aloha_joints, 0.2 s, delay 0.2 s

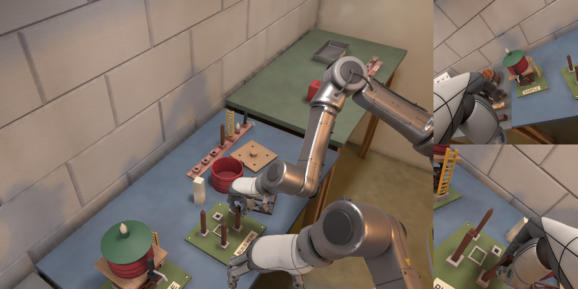R joints 114 39 -110 111 69 -71 122, 673 -31 102, 5 -1 -100, 93 -36 6, 1, tips 17 39 133, 17 64 135, 7 49 68, -12 47 60. L joints 87 85 -46 124 90 -92 61, 557 302 329, 0 0 -100, -100 0 0, 104, tips 9 10 133, 25 -112 135, 6 -113 135, -11 -113 131. Torso joints 515. Base. Camera 558 683 969, 19 -74 -64, -97 -24 -1
[1.527, 1.485, -0.796, 2.167, 1.570, -1.610, 1.070, 1.00, 0.009, 0.010, 0.133, 0.025, -0.112, 0.135, 0.006, -0.113, 0.135, -0.011, -0.113, 0.131, 1.997, 0.673, -1.919, 1.931, 1.205, -1.247, 2.129, 0.01, 0.017, 0.039, 0.133, 0.017, 0.064, 0.135, 0.007, 0.049, 0.068, -0.012, 0.047, 0.060, 0.515, 0.000, 0.000, 0.000]

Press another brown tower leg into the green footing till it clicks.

[1.528, 1.486, -0.795, 2.169, 1.572, -1.610, 1.071, 1.00, 0.009, 0.010, 0.133, 0.025, -0.112, 0.135, 0.006, -0.113, 0.135, -0.011, -0.113, 0.131, 1.996, 0.671, -1.919, 1.931, 1.207, -1.250, 2.133, 0.07, 0.016, 0.033, 0.133, 0.017, 0.070, 0.134, 0.007, 0.048, 0.070, -0.012, 0.046, 0.062, 0.515, 0.000, 0.000, 0.000]
